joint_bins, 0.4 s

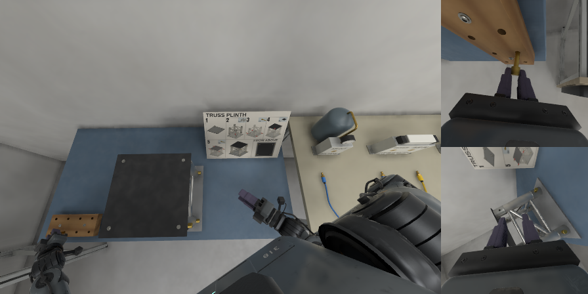R joints -14 53 -92 128 69 4 -68, 204 -128 964, 89 38 -27, -33 11 -94, 34. L joints -4 33 17 64 -11 -19 37, 484 694 827, 67 42 -61, -52 85 0, 17. Torso joints 524. Base. Camera 209 -28 1632, 32 -18 -93, -49 -87 0

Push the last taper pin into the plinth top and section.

128 128 128 128 128 128 128 91 122 130 134 144 123 118 133 27 128 128 128 128
